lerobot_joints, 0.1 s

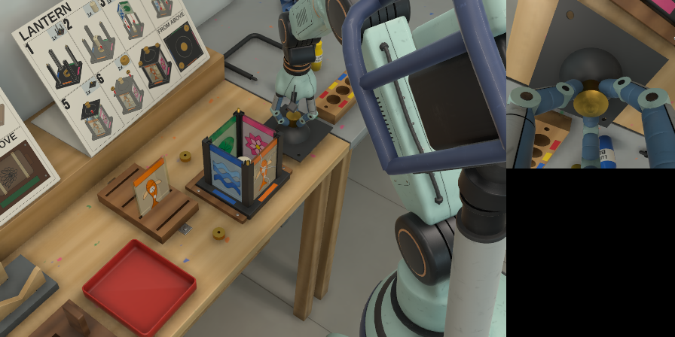R joints 49 32 97 10 44 -37, 321 -393 72, 0 0 -100, 95 -32 0, 21, tips 0 -18 146, 15 9 146, -17 10 146. Torso joints 235. Base. Camera 59 656 1099, 22 -63 -74, -94 -33 0
{"j1.pos": 48.9, "j2.pos": 32.4, "j3.pos": 97.4, "j4.pos": 10.3, "j5.pos": 44.5, "j6.pos": -37.4, "grip.pos": 15, "thumb_x.pos": 0.0, "thumb_y.pos": -17.6, "thumb_z.pos": 146.0, "index_x.pos": 15.5, "index_y.pos": 9.4, "index_z.pos": 146.1, "middle_x.pos": -17.4, "middle_y.pos": 10.4, "middle_z.pos": 146.0, "t1.pos": 235.4, "forward.pos": 0.0, "left.pos": 0.0, "turn_left.pos": 0.0}

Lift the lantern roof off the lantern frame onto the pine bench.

{"j1.pos": 48.6, "j2.pos": 33.9, "j3.pos": 98.1, "j4.pos": 10.6, "j5.pos": 42.1, "j6.pos": -37.7, "grip.pos": 5, "thumb_x.pos": 0.0, "thumb_y.pos": 1.5, "thumb_z.pos": 136.0, "index_x.pos": -9.0, "index_y.pos": -4.8, "index_z.pos": 129.6, "middle_x.pos": 7.5, "middle_y.pos": -3.7, "middle_z.pos": 130.0, "t1.pos": 235.5, "forward.pos": 0.0, "left.pos": 0.0, "turn_left.pos": 0.0}
